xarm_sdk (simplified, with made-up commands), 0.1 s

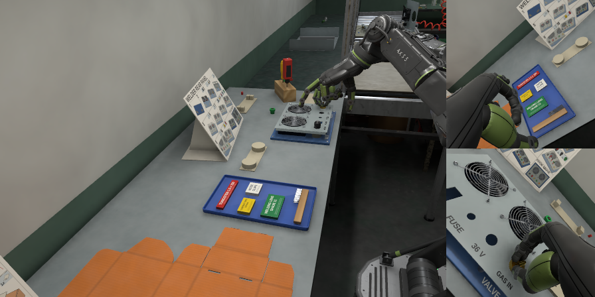R 491 -409 73, 2 1 -100, 95 32 2, 8, tips 13 36 122, 23 53 122, 8 66 125, -10 41 61, -22 41 54. L 403 266 329, -1 -1 -100, -100 1 1, 61, tips 14 -6 125, 19 -31 88, 4 -132 119, -9 -33 67, -19 -34 62. Base. Camera 339 1193 690, 35 -81 -47, -93 -36 -7
right.set_servo_cartesian([491.3, -408.6, 73.1, 178.6, 0.1, 108.4])
right.set_gripper_position(74)
right.move_thumb(12.9, 35.9, 122.2)
right.move_index(22.6, 53.0, 122.2)
right.move_middle(7.7, 65.7, 124.8)
right.move_ring(-10.1, 40.9, 61.4)
right.move_little(-21.8, 40.9, 53.8)
left.set_servo_cartesian([402.8, 266.0, 329.2, 179.4, -0.4, -90.5])
left.set_gripper_position(537)
left.move_thumb(13.7, -5.6, 124.8)
left.move_index(19.4, -30.8, 87.7)
left.move_middle(4.4, -131.7, 118.6)
left.move_ring(-9.2, -32.8, 67.1)
left.move_little(-19.3, -33.7, 62.1)
base.move(0.0, 0.0, 0.0)

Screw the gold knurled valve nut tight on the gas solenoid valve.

right.set_servo_cartesian([490.9, -408.6, 72.7, 178.6, 0.0, 110.6])
right.set_gripper_position(354)
right.move_thumb(15.5, 18.8, 125.0)
right.move_index(24.5, 76.2, 125.6)
right.move_middle(7.0, 72.9, 125.2)
right.move_ring(-10.2, 41.0, 63.5)
right.move_little(-21.2, 40.6, 55.7)
left.set_servo_cartesian([403.4, 264.9, 329.3, 179.3, -0.3, -90.5])
left.set_gripper_position(539)
left.move_thumb(13.8, -5.3, 124.8)
left.move_index(19.4, -30.8, 87.6)
left.move_ring(-9.7, -32.6, 67.1)
left.move_little(-18.4, -33.8, 62.1)
base.move(-0.2, 0.1, 0.0)
